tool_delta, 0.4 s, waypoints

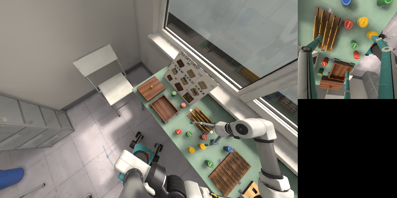R 379 736 48, -16 99 4, -85 -12 -51, 175, tips 0 -96 200, 83 48 200, -83 48 200. Base. Camera 907, -1 93 36, 100 1 0

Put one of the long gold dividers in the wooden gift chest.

R482491490513514486500 B500500500
